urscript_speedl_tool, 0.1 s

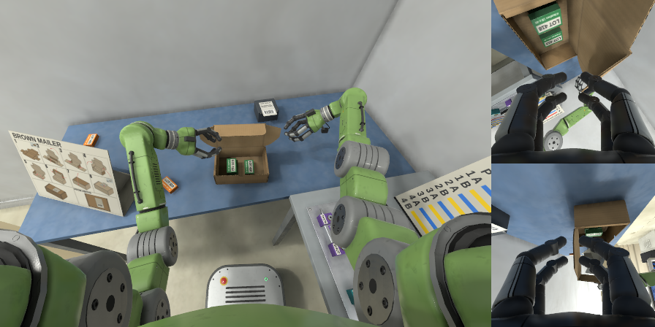R 190 596 563, -74 67 5, -7 -1 -100, 18, tips 18 -17 146, 18 17 147, -18 17 147, -18 -17 146. L -113 536 445, 75 56 35, -4 -49 87, 20, tips 20 18 147, 18 -18 147, -18 -18 146, -18 17 147. Base. Head -2 56. Camera 770, 0 83 56, 100 0 0

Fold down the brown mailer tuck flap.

speedl(in_tool([0.000, -0.003, 0.003, 0.00, 0.00, 0.00]), a=5) # right
rq_move(219) # right
set_thumb([0.000, 0.000, 0.000]) # right
set_index([0.000, 0.000, 0.000]) # right
set_middle([0.000, 0.000, 0.000]) # right
set_ring([0.000, 0.000, 0.000]) # right
speedl(in_tool([0.128, 0.056, -0.154, 0.33, 0.01, -0.41]), a=5) # left
rq_move(218) # left
set_thumb([0.000, 0.000, 0.000]) # left
set_index([0.000, 0.000, 0.000]) # left
set_middle([0.000, 0.000, 0.000]) # left
set_ring([0.000, 0.000, 0.000]) # left
set_base([0.000, 0.000, 0.00])
set_head([0.00, 0.00])
